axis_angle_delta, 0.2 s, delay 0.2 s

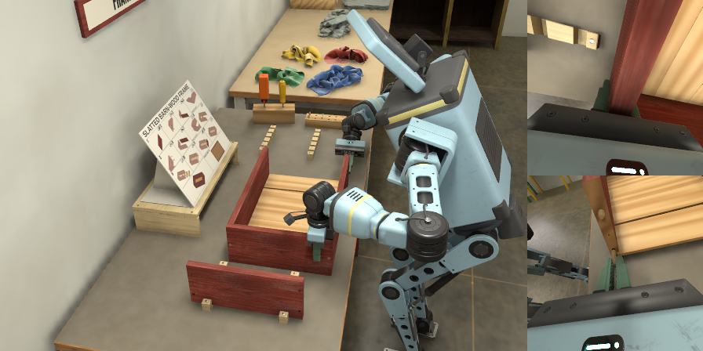R 336 -24 46, -14 86 -50, 99 17 1, 6. L 284 491 72, 0 0 -100, 17 -99 0, 19. Base. Camera -59 1610 1117, 35 -76 -55, -92 -39 -3

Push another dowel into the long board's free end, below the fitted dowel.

right position: -0.2 0.8 -1.1; rotation: -0.83 0.49 -0.25 0.1; gripper: 0.0
left position: 0.0 0.1 0.0; rotation: 0.63 0.52 0.58 0.1; gripper: 0.0
base: 0.0 0.0 0.0
